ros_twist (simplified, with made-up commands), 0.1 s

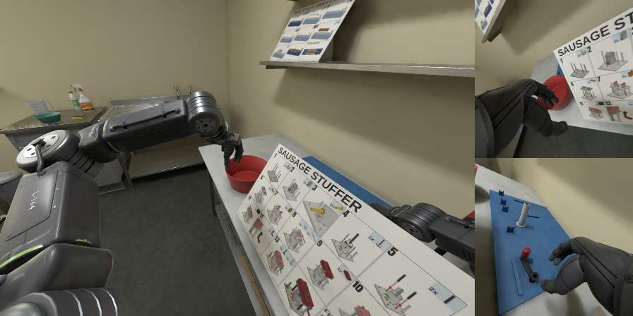R 682 -159 108, 9 21 -97, 99 5 10, 36, tips 13 15 104, 20 64 105, 5 64 106, -8 34 56, -18 33 50. L 492 269 323, -1 0 -100, -100 0 1, 36, tips 13 -15 104, 20 -64 106, 5 -64 105, -8 -34 55, -18 -33 50. Base. Head 30 31. Camera 132 46 600, 74 43 -52, 50 -87 0

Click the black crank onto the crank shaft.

right_twist: {linear: {x: 0.012, y: 0.008, z: -0.025}, angular: {x: 0.00, y: 0.00, z: 0.00}}
right_gripper: {position: 0.036}
right_thumb: {thumb_x: 0.000, thumb_y: 0.000, thumb_z: 0.000}
right_index: {index_x: 0.000, index_y: 0.000, index_z: 0.000}
right_middle: {middle_x: 0.000, middle_y: 0.000, middle_z: 0.000}
right_ring: {ring_x: 0.000, ring_y: 0.000, ring_z: 0.000}
right_little: {little_x: 0.000, little_y: 0.000, little_z: 0.000}
left_twist: {linear: {x: 0.001, y: 0.004, z: -0.001}, angular: {x: 0.00, y: 0.00, z: 0.00}}
left_gripper: {position: 0.037}
left_thumb: {thumb_x: 0.000, thumb_y: 0.000, thumb_z: 0.000}
left_index: {index_x: 0.000, index_y: 0.000, index_z: 0.000}
left_middle: {middle_x: 0.000, middle_y: 0.000, middle_z: 0.000}
left_ring: {ring_x: 0.000, ring_y: 0.000, ring_z: 0.000}
left_little: {little_x: 0.000, little_y: 0.000, little_z: 0.000}
cmd_vel: {linear: {x: 0.000, y: 0.000}, angular: {z: 0.00}}
head: {pan: 0.00, tilt: 0.00}
